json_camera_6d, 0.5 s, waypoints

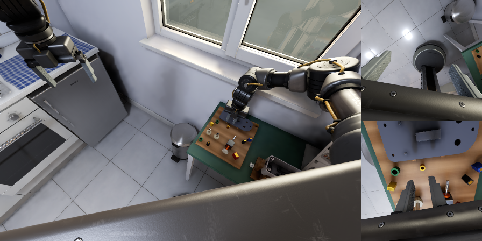R 283 -4 839, 0 55 83, 89 39 -26, 27. L -334 -125 462, 0 55 84, 98 -15 10, 110. Base. Camera 799, 0 -55 -84
{"right": {"position": [0.283, -0.004, 0.839], "rotation": [0.465, -0.739, 0.488, 0.885, 0.387, -0.259], "gripper": 0.027}, "left": {"position": [-0.334, -0.125, 0.462], "rotation": [-0.178, -0.822, 0.540, 0.984, -0.149, 0.097], "gripper": 0.110}, "base": [0.000, 0.000, 0.000]}

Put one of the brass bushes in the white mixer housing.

{"right": {"position": [0.288, 0.032, 0.900], "rotation": [0.556, -0.696, 0.455, 0.831, 0.464, -0.306], "gripper": 0.027}, "left": {"position": [-0.335, -0.124, 0.462], "rotation": [-0.178, -0.822, 0.541, 0.984, -0.149, 0.097], "gripper": 0.110}, "base": [0.000, 0.000, 0.000]}
